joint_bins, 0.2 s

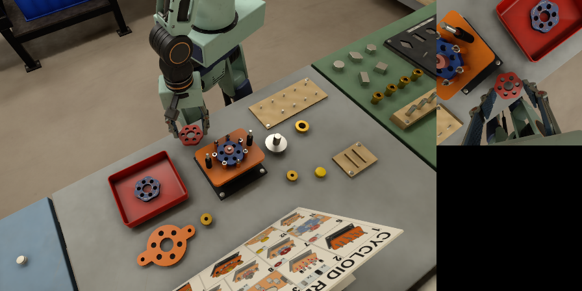R joints 29 27 -34 141 44 21 -61, 182 -262 58, 1 -1 -100, -65 -76 0, 69. Torso joints 422. Base. Camera 566 -515 682, -39 36 -85, 73 69 -4

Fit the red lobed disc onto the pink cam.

87 111 94 123 93 150 171 110 128 128 128 128
